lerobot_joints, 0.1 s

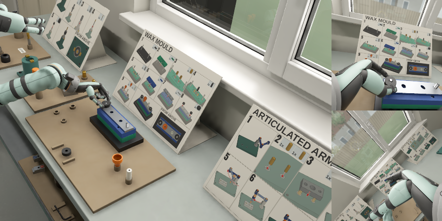R joints 126 51 -66 132 -140 80 -13, 352 100 502, 20 96 -17, 88 -26 -40, 81, tips 13 -10 103, 18 89 104, 3 90 105. L joints 15 25 5 104 45 -58 79, 572 290 93, 51 -64 -57, -78 -62 0, 14, tips 13 -20 105, 13 -55 105, 5 -38 53. Torso joints 242. Camera 419 -736 827, 28 76 -59, 95 -29 9
{"right_j1.pos": 126.2, "right_j2.pos": 51.5, "right_j3.pos": -65.6, "right_j4.pos": 131.7, "right_j5.pos": -140.4, "right_j6.pos": 79.8, "right_j7.pos": -13.0, "right_grip.pos": 100, "right_thumb_x.pos": 12.6, "right_thumb_y.pos": -10.3, "right_thumb_z.pos": 103.3, "right_index_x.pos": 17.8, "right_index_y.pos": 89.0, "right_index_z.pos": 104.3, "right_middle_x.pos": 3.4, "right_middle_y.pos": 89.6, "right_middle_z.pos": 105.3, "left_j1.pos": 15.1, "left_j2.pos": 24.6, "left_j3.pos": 5.5, "left_j4.pos": 104.4, "left_j5.pos": 45.1, "left_j6.pos": -58.1, "left_j7.pos": 78.7, "left_grip.pos": 17, "left_thumb_x.pos": 13.3, "left_thumb_y.pos": -20.3, "left_thumb_z.pos": 104.8, "left_index_x.pos": 12.5, "left_index_y.pos": -54.9, "left_index_z.pos": 105.0, "left_middle_x.pos": 5.5, "left_middle_y.pos": -37.9, "left_middle_z.pos": 52.9, "t1.pos": 242.2}

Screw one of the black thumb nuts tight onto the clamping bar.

{"right_j1.pos": 126.3, "right_j2.pos": 51.4, "right_j3.pos": -65.5, "right_j4.pos": 131.7, "right_j5.pos": -140.3, "right_j6.pos": 79.8, "right_j7.pos": -13.0, "right_grip.pos": 100, "right_thumb_x.pos": 12.6, "right_thumb_y.pos": -10.3, "right_thumb_z.pos": 103.3, "right_index_x.pos": 17.8, "right_index_y.pos": 89.0, "right_index_z.pos": 104.3, "right_middle_x.pos": 3.4, "right_middle_y.pos": 89.6, "right_middle_z.pos": 105.3, "left_j1.pos": 15.2, "left_j2.pos": 23.9, "left_j3.pos": 6.3, "left_j4.pos": 104.6, "left_j5.pos": 45.6, "left_j6.pos": -58.8, "left_j7.pos": 77.6, "left_grip.pos": 0, "left_thumb_x.pos": 14.0, "left_thumb_y.pos": -56.2, "left_thumb_z.pos": 88.8, "left_index_x.pos": 19.8, "left_index_y.pos": -21.4, "left_index_z.pos": 87.4, "left_middle_x.pos": 5.5, "left_middle_y.pos": -38.0, "left_middle_z.pos": 52.9, "t1.pos": 241.8}
